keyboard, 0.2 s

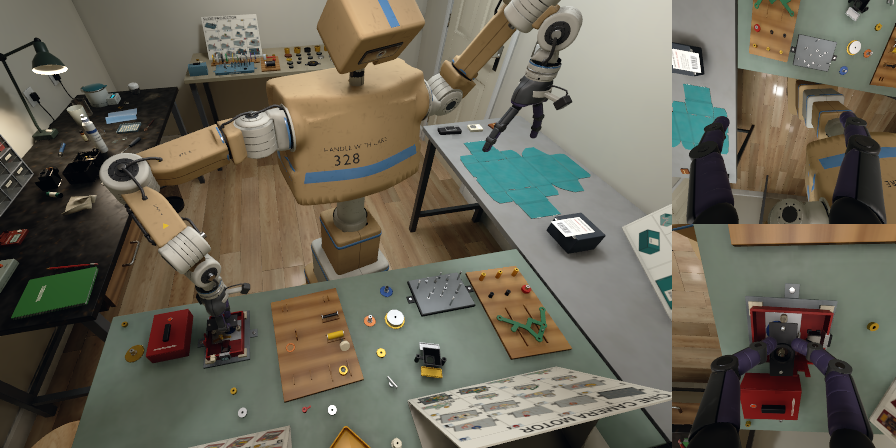R -304 800 426, 0 100 1, 20 1 -98, 16, tips 0 -17 146, 0 16 147. L 423 410 689, 0 100 0, -92 0 -40, 126, tips 0 75 146, 0 -74 147. Base. Camera 888, -1 71 70, 100 1 0

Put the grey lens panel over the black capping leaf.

R> a1 x15
